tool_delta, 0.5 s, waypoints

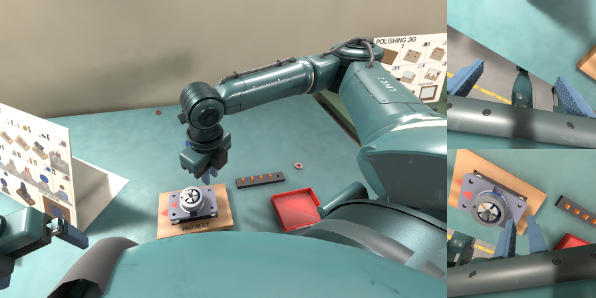R -35 386 257, 0 100 1, 63 -1 78, 18. L -318 374 71, 0 100 -1, 87 0 50, 110. Base. Head -30 48. Camera 527, 0 74 67, 100 0 0

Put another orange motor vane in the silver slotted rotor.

R419654550500499571500 L500500500 B500500500
